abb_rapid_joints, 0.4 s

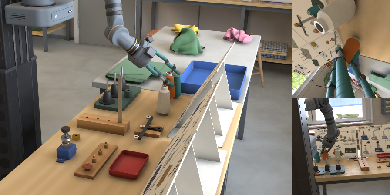R joints -28 67 71 94 85 54 -86, 690 -50 109, 67 37 -64, -55 -32 -77, 53. Torso joints 878. Base. Camera 1075 -1656 682, -27 89 -37, 95 30 3
MoveAbsJ [-28.3,67.0,71.1,94.3,85.3,53.9,-86.2], vmax, fine, tool0;
g_MoveTo 53.0;
Set_torso [877.8];
Set_base [0.0,0.0,0.0];

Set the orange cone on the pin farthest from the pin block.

MoveAbsJ [-25.3,70.3,60.2,104.9,69.8,58.5,-86.9], vmax, fine, tool0;
g_MoveTo 50.1;
Set_base [0.0,0.3,0.0];
